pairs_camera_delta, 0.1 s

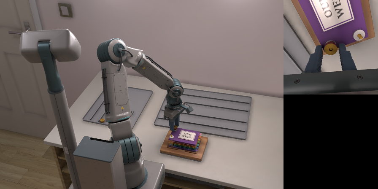R 156 152 1787, 5 80 59, -61 49 -62, 30. Base. Camera 1285, -6 -80 -59

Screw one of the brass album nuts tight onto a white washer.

position x=+0 y=+1 z=-1 rotation rx=-1.6 ry=-24.5 rz=-18.1 | base forward=+0 left=+0 turn_left=+0.0
